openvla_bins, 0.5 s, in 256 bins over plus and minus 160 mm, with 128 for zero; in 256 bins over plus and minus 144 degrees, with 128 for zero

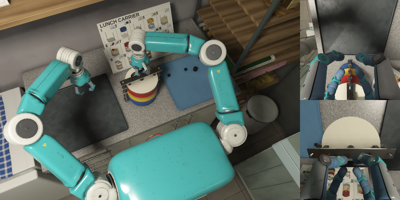R -43 -143 1086, 2 42 91, -93 -32 17, 18, tips 0 -15 121, 16 0 122, 0 17 122, -17 0 122. L -286 -57 1007, 0 44 90, -94 -31 15, 34, tips 0 23 123, 23 0 123, 0 -24 123, -23 0 124. Base. Camera 1156, 0 -44 -90

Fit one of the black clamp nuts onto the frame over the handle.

169 99 117 128 128 128 69 128 123 130 133 128 130 128 133 129 123 128 129 128 128 128 128 128 128 69 128 128 128 128 128 128 128 128 128 128 128 128 128 128 128
